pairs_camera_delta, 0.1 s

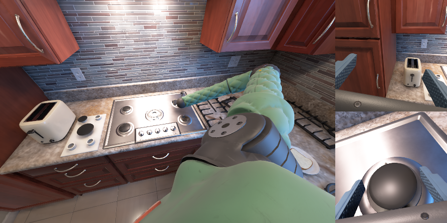R 100 -98 1085, -6 -14 99, 100 -4 5, 92. L -760 194 -26, -39 -58 71, 90 -6 44, 110. Base. Head -47 44. Camera 703, 0 -72 -69

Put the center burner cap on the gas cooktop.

R: position x=-2 y=-10 z=-15 rotation rx=+0.0 ry=-0.2 rz=-0.2 grip=+1 | L: position x=+0 y=+0 z=+0 rotation rx=+0.1 ry=+0.0 rz=+0.0 | base forward=+0 left=+0 turn_left=+0.0
